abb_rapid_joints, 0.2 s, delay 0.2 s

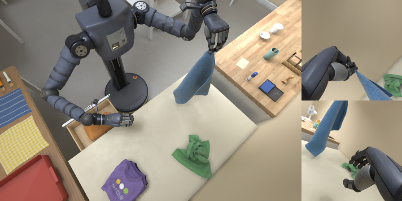R joints 13 62 -15 107 122 -36 -51, 524 -235 1002, 32 57 -75, 54 54 64, 44, tips 15 17 124, 21 76 125, 4 77 126, -12 77 121, -27 79 109. L joints 81 27 -17 96 52 -89 11, 616 186 1365, 54 -25 -81, -73 34 -59, 0, tips 13 -50 122, 22 -51 126, 3 -46 123, -13 -47 122, -28 -49 110. Torso joints 700. Base. Camera 780 -290 1839, -29 26 -92, 63 77 2
T_ROB_R: MoveAbsJ [12.9,62.1,-15.2,107.2,121.6,-36.3,-51.3], vmax, fine, tool0;
T_ROB_R: g_MoveTo 43.9;
T_ROB_R: Set_thumb [15.4,17.4,124.3];
T_ROB_R: Set_index [20.9,76.1,125.1];
T_ROB_R: Set_middle [4.0,76.5,125.5];
T_ROB_R: Set_ring [-12.4,76.9,121.5];
T_ROB_R: Set_little [-27.2,78.9,109.4];
T_ROB_L: MoveAbsJ [80.7,27.2,-16.8,96.4,51.5,-88.9,11.4], vmax, fine, tool0;
T_ROB_L: g_MoveTo 0.0;
T_ROB_L: Set_thumb [13.0,-50.0,122.1];
T_ROB_L: Set_index [22.3,-51.4,125.9];
T_ROB_L: Set_middle [2.8,-45.6,123.2];
T_ROB_L: Set_ring [-12.7,-46.8,121.9];
T_ROB_L: Set_little [-27.6,-48.5,109.5];
Set_torso [700.4];
Set_base [0.0,0.0,0.0];

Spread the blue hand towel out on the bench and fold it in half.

T_ROB_R: Set_thumb [15.5,17.1,124.3];
T_ROB_R: Set_index [20.9,75.9,125.9];
T_ROB_R: Set_middle [4.1,76.7,125.6];
T_ROB_R: Set_ring [-12.4,76.7,121.5];
T_ROB_R: Set_little [-27.2,78.8,109.4];
T_ROB_L: MoveAbsJ [80.7,27.2,-16.8,96.3,51.6,-88.9,11.4], vmax, fine, tool0;
T_ROB_L: Set_thumb [19.6,-78.4,105.3];
T_ROB_L: Set_index [18.8,-30.0,115.3];
T_ROB_L: Set_middle [4.9,-39.0,119.2];
T_ROB_L: Set_ring [-12.7,-47.1,121.9];
